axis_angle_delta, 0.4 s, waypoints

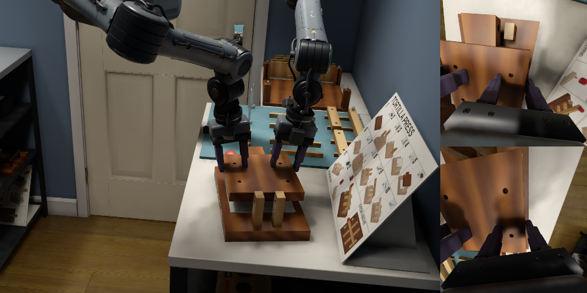R 398 -32 108, 10 11 -99, -67 -73 -15, 51. L 497 60 107, -12 -9 -99, 78 60 -15, 50. Base. Camera 1063 -1045 759, -51 73 -45, 80 59 5

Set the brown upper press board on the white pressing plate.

right position: 0.8 1.0 -0.2; rotation: 0.68 -0.71 -0.19 2.6; gripper: 4.6
left position: -0.8 -1.0 -0.6; rotation: -0.50 0.49 -0.72 2.9; gripper: 4.6
base: 0.0 0.0 0.0
